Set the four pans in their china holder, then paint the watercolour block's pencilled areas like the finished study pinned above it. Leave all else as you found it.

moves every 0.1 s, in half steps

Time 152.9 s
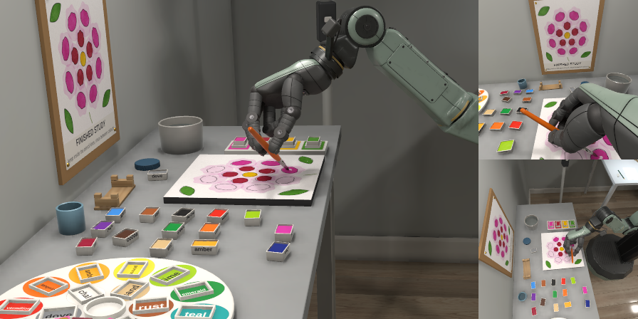C517 R509584551476579444412505546005t520542649i531566650m508569650r486552568e620591571

R507500514
R510500503
R507502490
R503500482
R502490492
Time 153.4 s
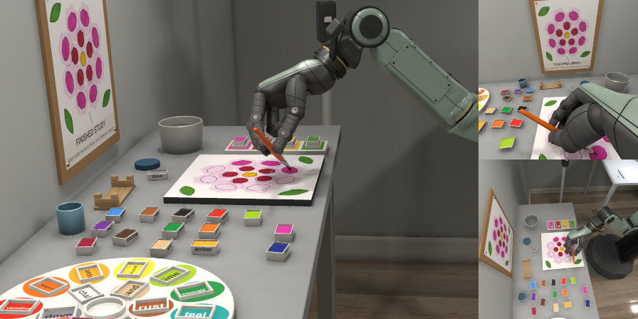C517 R511584550476579444412505546005t520543649i531566650m508569650r486552568e622592571

R502482500
R499482480
R497486450
R497494434
R495498436
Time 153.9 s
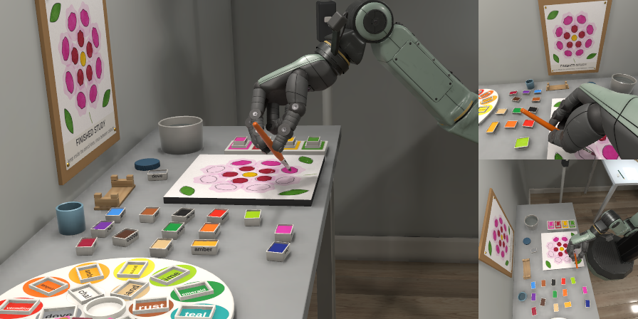C517 R510581539475579444412505546006t520543649i531566650m508569650r486552568e619591568

R496500462
R499500490
R500500500498500500500
hold
R500502500
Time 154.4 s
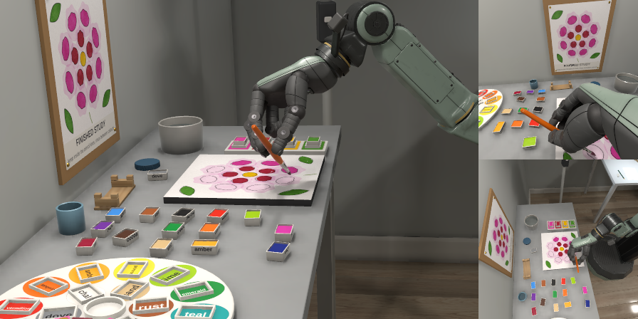C517 R510581536475579444412505547006t520543649i531566650m508569650r486552568e619591566

R498514492
R493522486
R489516483
R483506485
R478500493
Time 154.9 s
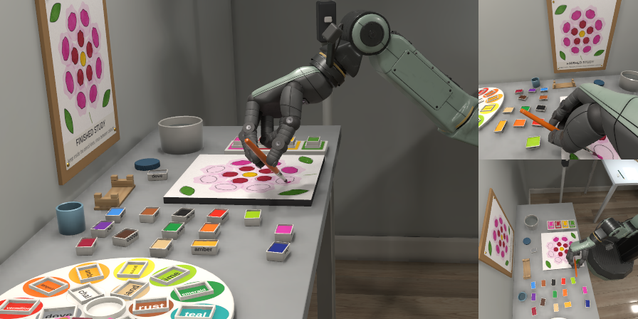C517 R507584533475579444412506546005t520543649i531566650m508569650r486552568e619591565

R476498503
R483500513
R493500520
R503500524
R509500524
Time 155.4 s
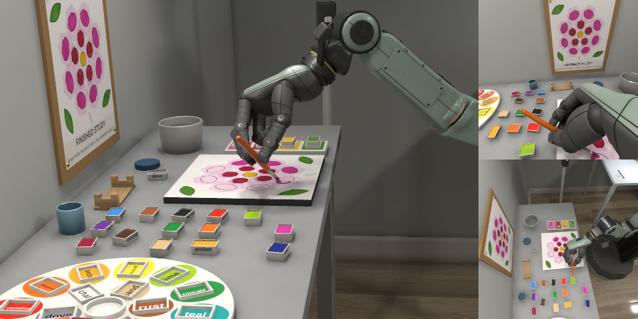C517 R504584537475579444412506546005t520542649i531566650m508569650r486552568e616590566

R515500521
R521500517
R522502509
R520500503
R516500495
